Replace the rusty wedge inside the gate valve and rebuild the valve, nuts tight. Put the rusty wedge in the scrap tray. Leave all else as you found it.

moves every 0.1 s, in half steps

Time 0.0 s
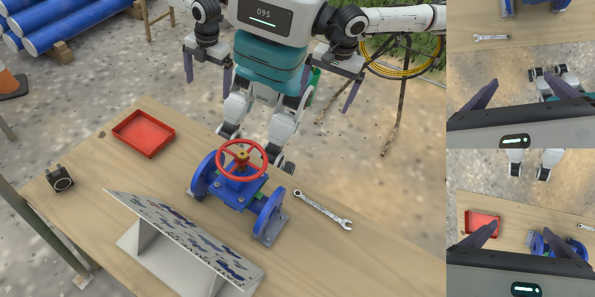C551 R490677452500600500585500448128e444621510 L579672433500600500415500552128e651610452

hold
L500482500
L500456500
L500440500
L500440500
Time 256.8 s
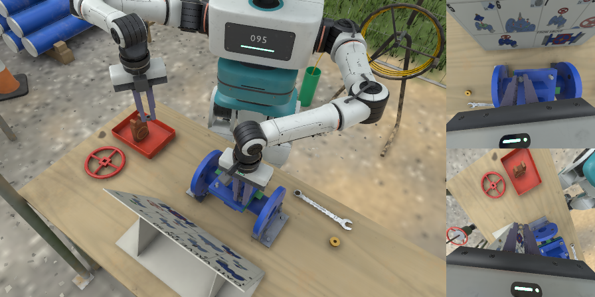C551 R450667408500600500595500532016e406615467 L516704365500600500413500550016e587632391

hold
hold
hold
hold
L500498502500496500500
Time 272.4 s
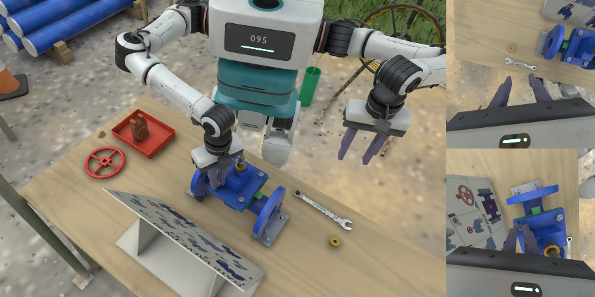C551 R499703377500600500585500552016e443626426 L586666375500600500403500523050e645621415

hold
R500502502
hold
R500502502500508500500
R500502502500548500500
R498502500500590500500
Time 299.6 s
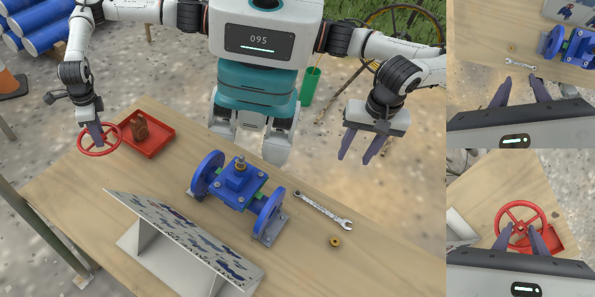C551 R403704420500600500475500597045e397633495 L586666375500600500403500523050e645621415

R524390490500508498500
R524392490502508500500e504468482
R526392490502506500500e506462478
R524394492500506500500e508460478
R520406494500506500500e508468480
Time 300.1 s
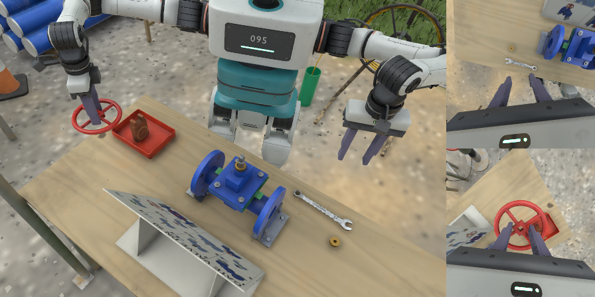C551 R410675418500600500482500598045e398625491 L586666375500600500403500523050e645621415

R516424494500506500500e508472478
R510458496
hold
hold
hold
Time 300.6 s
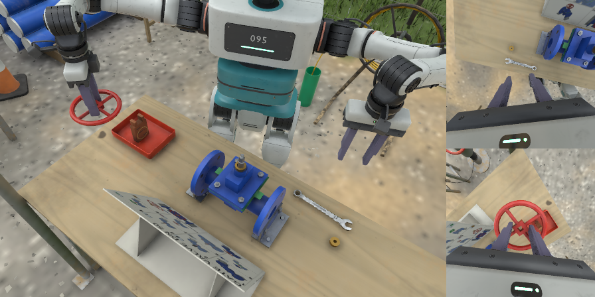C551 R411667417500600500484500599045e399621488 L586666375500600500403500523050e645621415

hold
hold
B497500504
B490500515
B479499531
R504494502 L504498504 B469499546
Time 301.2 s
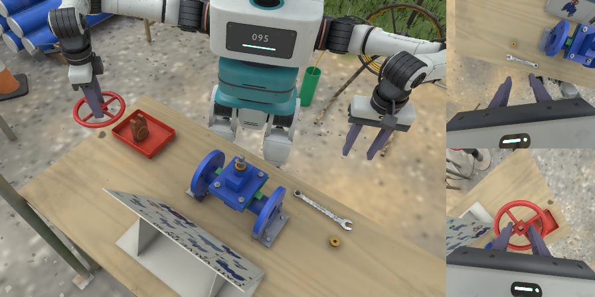C551 R416668415500600501479500598045e400621486 L592667381500600501402500519050e650621425

R504494502 B462498557
R504494500 L504500504 B457498565
B454497568
L500500502498498500500 B455497568
B459497563
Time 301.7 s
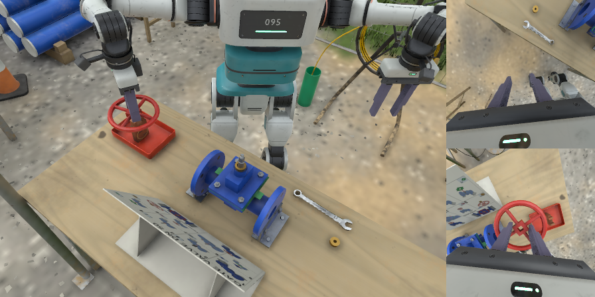C551 R442667412500600500456500590045e409621476 L621667422500600500400500494050e666621478

L500498498500500500500 B465498554
R498500498 B473499541
L498500498 B483500526
B494500511
R498500498 L498502496 B507500510
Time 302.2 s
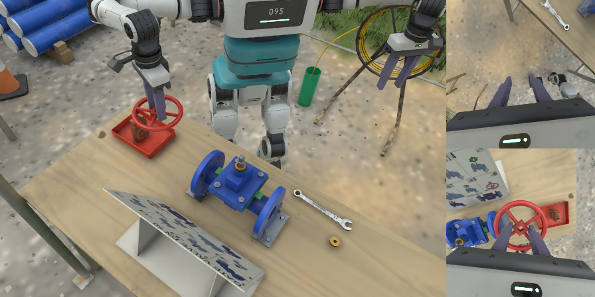C551 R456667413500600500444500583045e415621472 L632666447500600499402500480050e670621509

B520500522
B533501538
R506496496 B544502552
L504502500 B551503562
R504498498 B555504568
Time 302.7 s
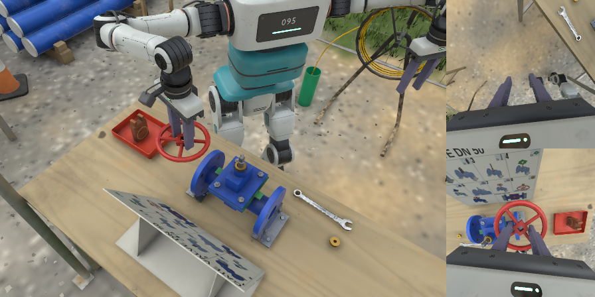C551 R476667388500600500434500575045e431621435 L647666444500600500405500468050e677621511

B556504568
B554503565
B547502557
B537502546
R496496504 B525501531
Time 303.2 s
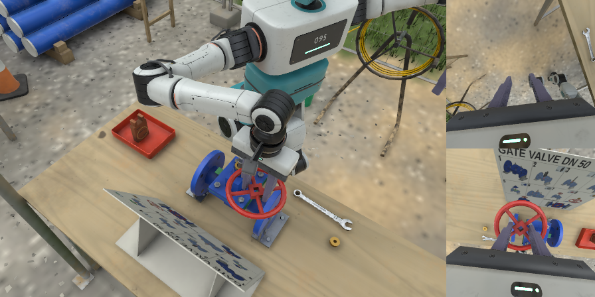C551 R522668350499600501418499557045e465621388 L674667446500600500416500446050e687621518

L498498502 B512501515
R494496504 L496498500 B503500500
B499500489
B499500481
B501500473
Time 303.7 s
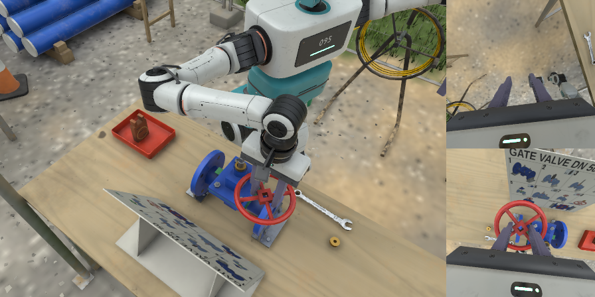C551 R526667346500600500417500557045e466621386 L677666444500600500416500445050e689621515

R498498500 L500500498 B502500464
B503500456
L498500498500502500500 B503500449
R500496500 B503500442
B502500436
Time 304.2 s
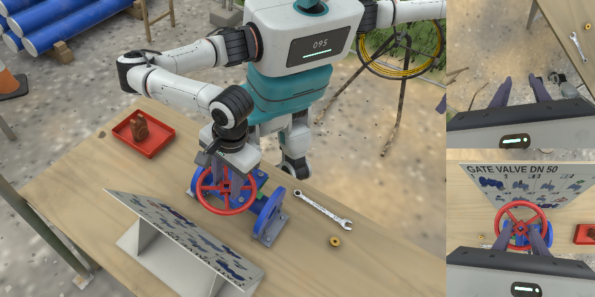C551 R502667352500600500429500570045e450621402 L668667421500600500408500462050e692621489

B502499431
B503499427
R498498502 B503500424
B503500422
B503500420
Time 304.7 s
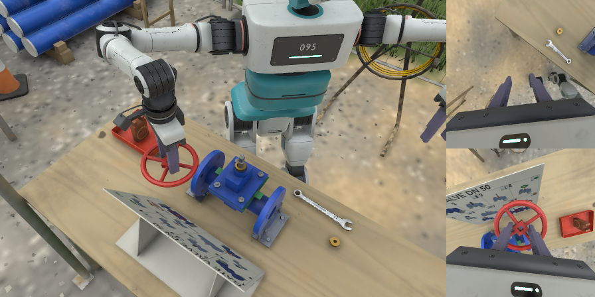C551 R466667372500600500451500587045e430622434 L645667391500600500401500489050e687621450

B503500419
B503500420
B503500422
B503500424
B503500427
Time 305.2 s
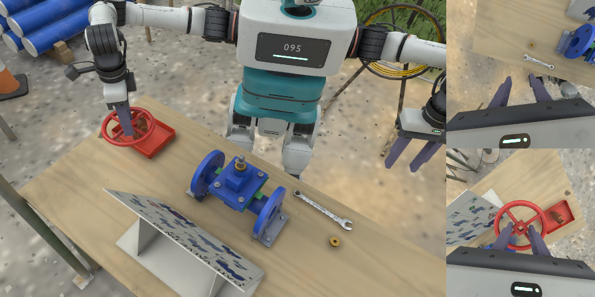C551 R435667403500600500480500598045e420622473 L612667368500600500402500519050e669621411

B503500432
B503500438
R502496498 B502500443
B502499450
B502499457
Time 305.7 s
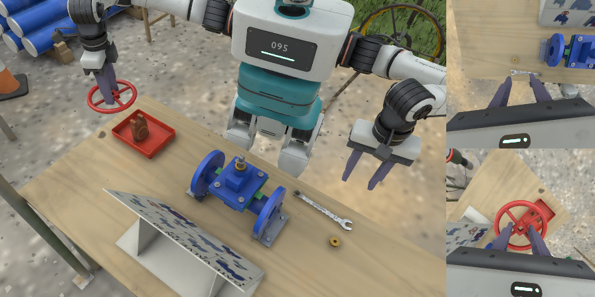C551 R419667432500600500503500600045e420621503 L583667357500600500409500541050e649621386

B501500465
L502500500 B501500474
B501500483
R502498496 L504500500 B500500491
hold
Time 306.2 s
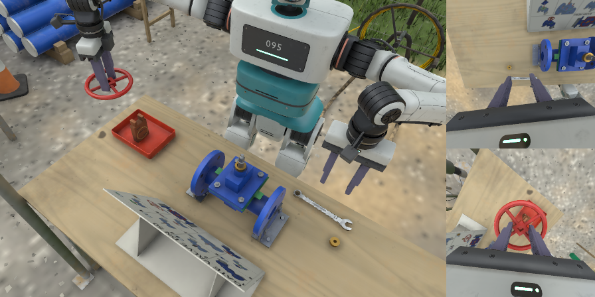C551 R414668443500600500512500599045e422621515 L571667355500600500413500549050e639621377

R502496500
hold
hold
L506524508500454500492
L512546518500408500500
